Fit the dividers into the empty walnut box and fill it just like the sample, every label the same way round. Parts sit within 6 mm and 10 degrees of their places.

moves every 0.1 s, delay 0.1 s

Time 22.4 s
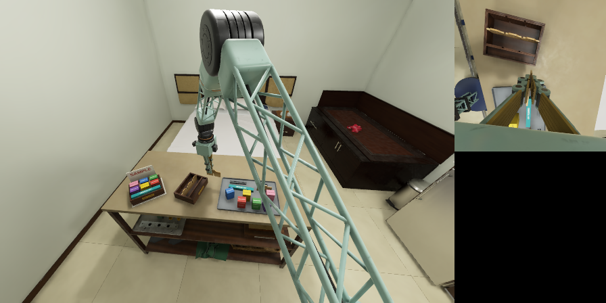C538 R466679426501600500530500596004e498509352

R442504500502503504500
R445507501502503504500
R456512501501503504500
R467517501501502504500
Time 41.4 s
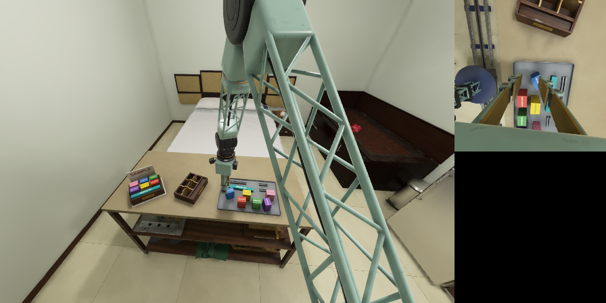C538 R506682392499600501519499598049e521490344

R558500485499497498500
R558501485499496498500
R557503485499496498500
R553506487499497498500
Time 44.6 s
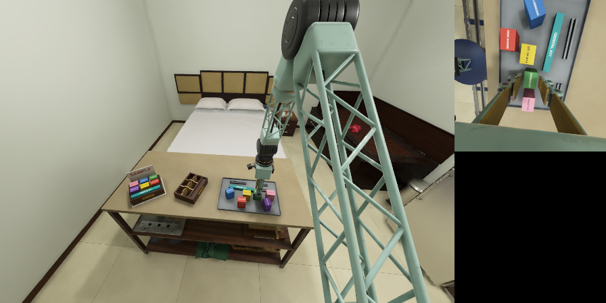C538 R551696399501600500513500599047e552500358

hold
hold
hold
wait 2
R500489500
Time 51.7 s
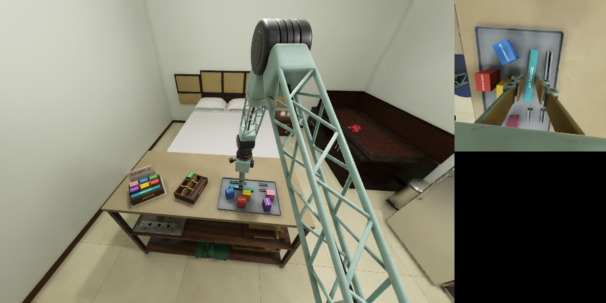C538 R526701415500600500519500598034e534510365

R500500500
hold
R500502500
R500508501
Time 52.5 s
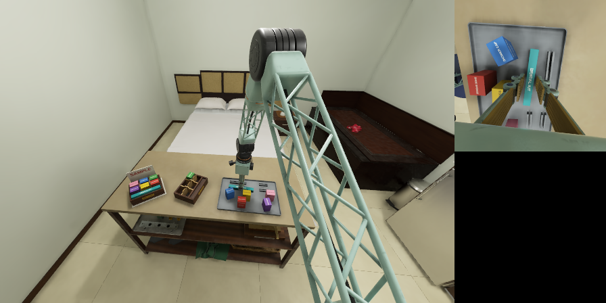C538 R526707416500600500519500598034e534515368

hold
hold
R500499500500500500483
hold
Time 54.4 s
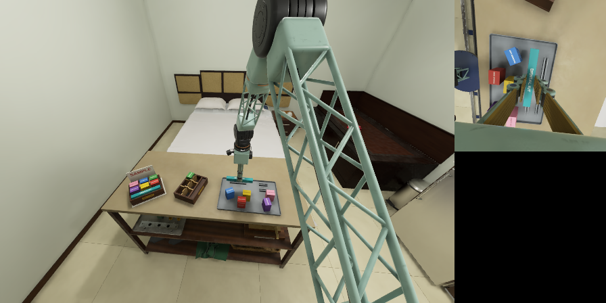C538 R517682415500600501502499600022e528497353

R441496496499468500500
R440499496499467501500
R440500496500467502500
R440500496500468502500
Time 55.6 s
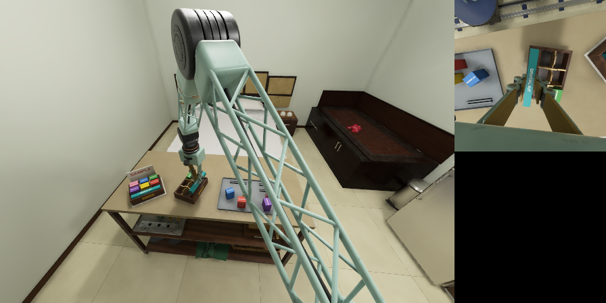C538 R453686410501600500407501536022e489509347

hold
hold
hold
R500510500
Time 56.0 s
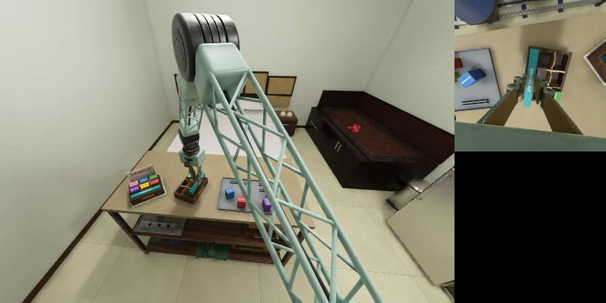C538 R453687410500600500406500535022e490509348

R500518500
R500522501
R501518500
R501514500
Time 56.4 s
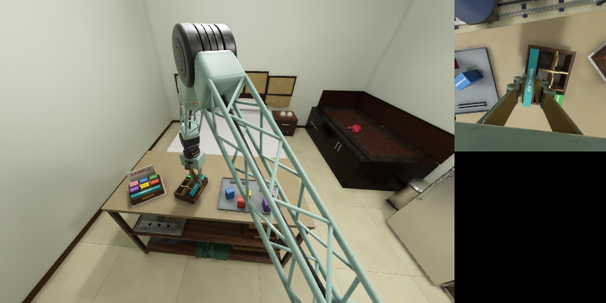C538 R453694411500600499407500535022e488515351

R501509500501501500510
R501503499501500500504
R500501500
R500500500500500500500
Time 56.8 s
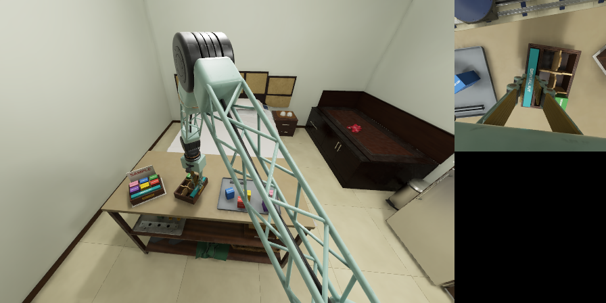C538 R454697410500600500407500536025e487516352

hold
R500500500
hold
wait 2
R500489500
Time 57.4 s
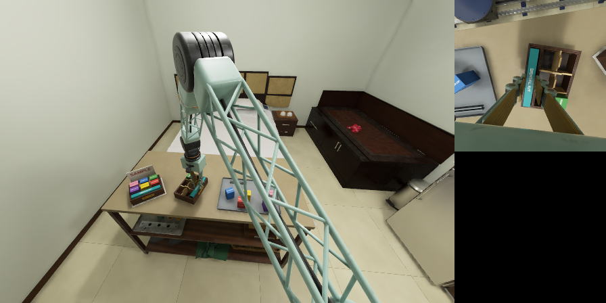C538 R454697410500600500407500536026e487516352

R501478500500501500500
R510471498500505500500
R522473496500510500523
R539479493499517500500
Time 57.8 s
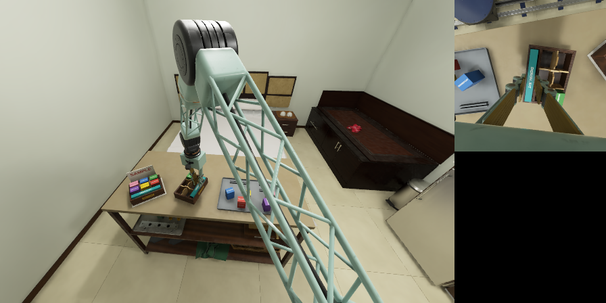C538 R457688410500600501409500541026e493507347

R552485490499524500500
R559493490499528500500
R561498488499528499500
R560503489499527499500
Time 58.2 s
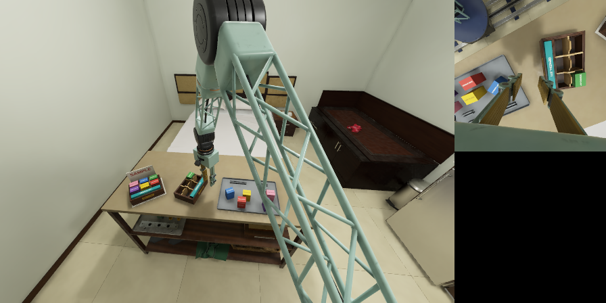C538 R479683406499600501430498571049e508498347

R556505490499526499500
R546510491499521498500
R534514493498516498500
R520515496498510498500
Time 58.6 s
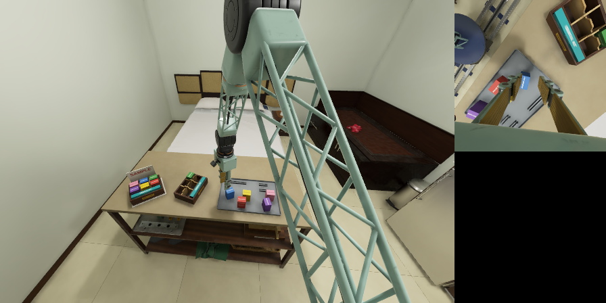C538 R502686402499600501459498591049e520496350

R510513499499504498500
R502508500500501498500
R500503500
hold
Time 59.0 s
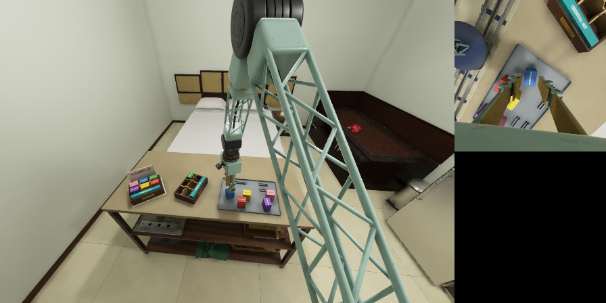C538 R506690401500600500465500594049e521499352

hold
R500507500500499500500
R500513501
R501514501500499500500
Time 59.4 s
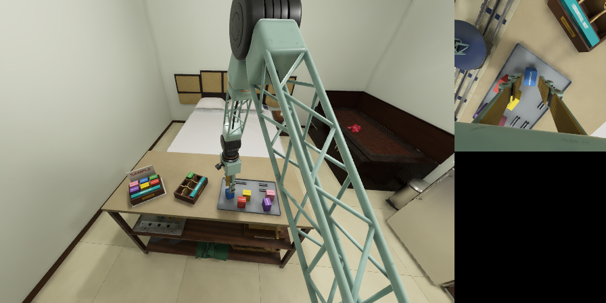C538 R506692401500600500465500593049e520501354

R500510500
R500504500
hold
hold
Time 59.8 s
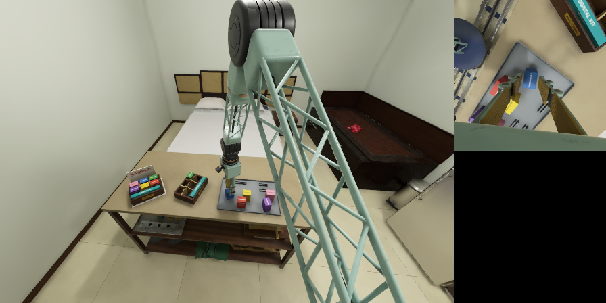C538 R506696401500600500464500593049e520503355

R500500500500500500483
hold
hold
hold
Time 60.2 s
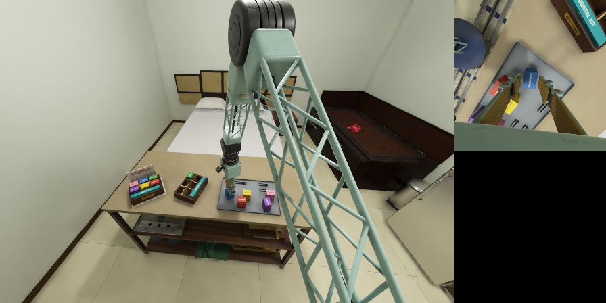C538 R506696401500600500464500593044e519503356

hold
hold
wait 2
R500489500
R500477500
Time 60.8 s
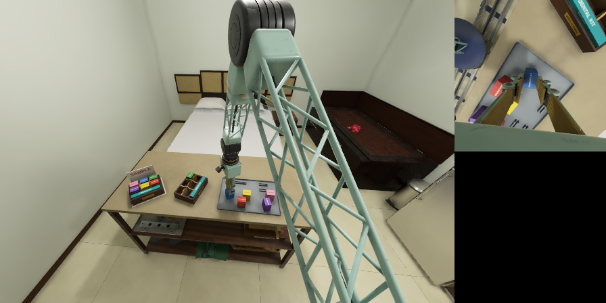C538 R506695401500600500464500593037e520502354

R500463499
R499457500500501500500
R495459501499505500500
R489467503499510500500
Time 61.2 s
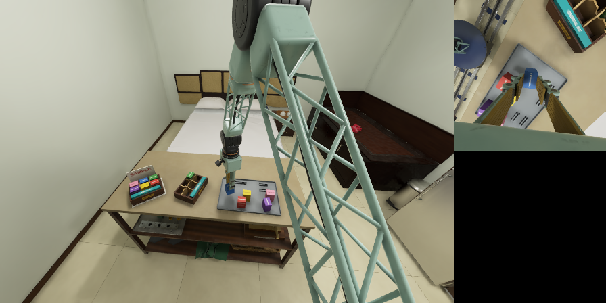C538 R506679401500600502466498594037e522490344

R476478506498520499500
R465484508499530500500
R460492510500534500500
R460496510500535500500
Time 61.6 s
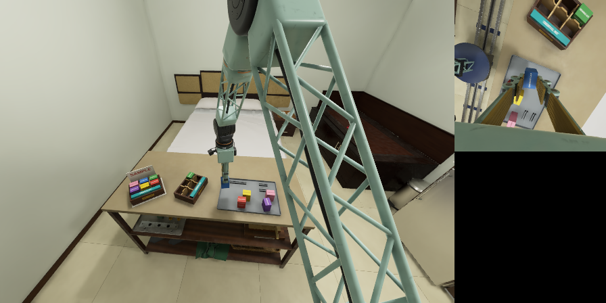C538 R494669404501600500501500600037e515488340

R460498510500535501500
R460500510500535502500
R460500510501535502500
R460500509501535501500
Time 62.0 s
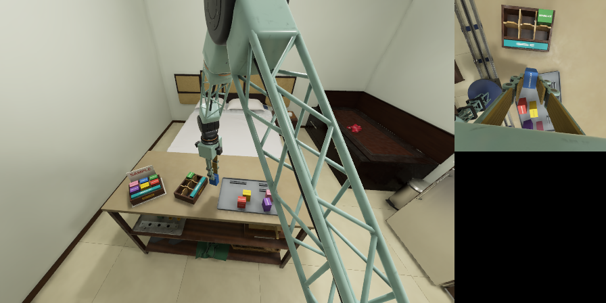C538 R476668408501600499553500585037e505493341

R460500509501534501500
R460501510501534501500
R460501510501535501500
R460501510501535502500
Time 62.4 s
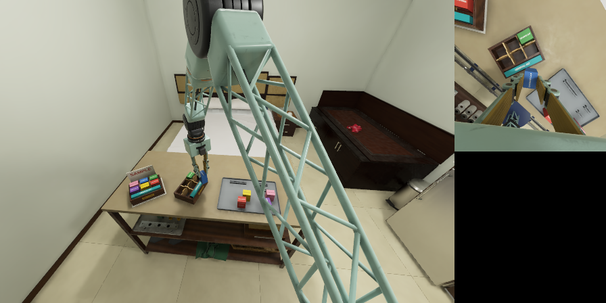C538 R459668412502600499589499546037e495499342

R460501510501535502500
R460503510501535501500
R462507509501533501500
R467511507501529501500
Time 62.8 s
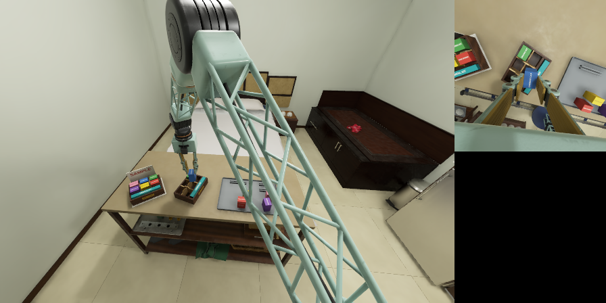C538 R441669417502600498600498494037e486507344

R474513507502523502500
R485513504501514502500
R494510502501506502500
hold
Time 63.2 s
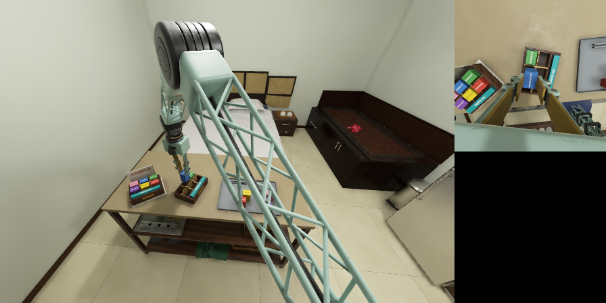C538 R432675419501600499594499465037e481513346

hold
hold
hold
R500511499500500499500
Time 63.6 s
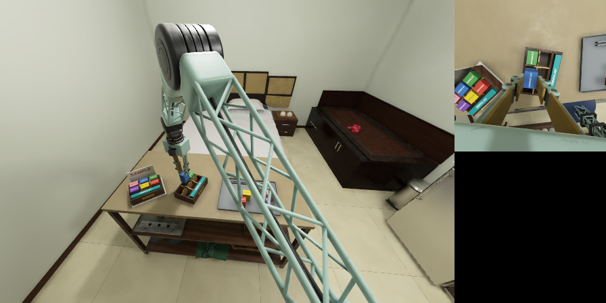C538 R431675419499600500593500464037e481513345

R499521499
R498529500
R499528500
R499527501
